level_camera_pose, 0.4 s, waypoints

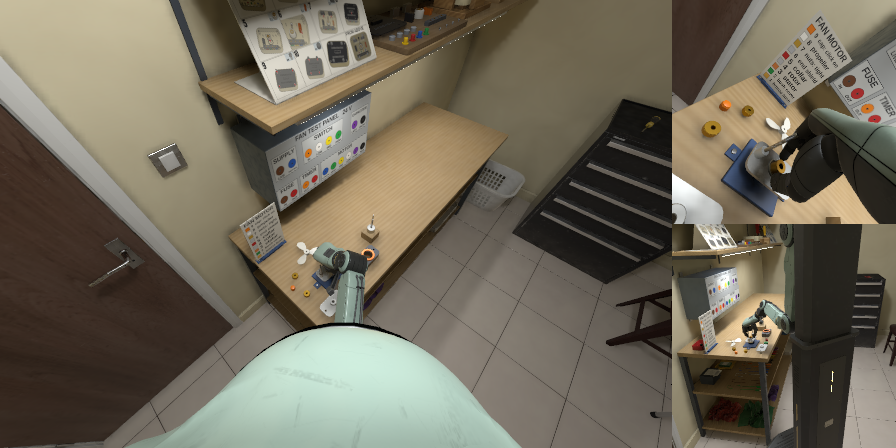R -30 886 483, 10 98 19, -73 -6 68, 13, tips 19 34 148, 20 78 150, 8 54 76, -14 52 68. Base. Head 5 52. Camera 956, 0 79 61, 100 0 0
R493722371510598519427494568013t500500500i500500500m500500500r500500500 B500500500 E500500

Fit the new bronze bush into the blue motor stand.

R490717373510598519427494568015t500499500i500502500m500499507r500496510 E501500
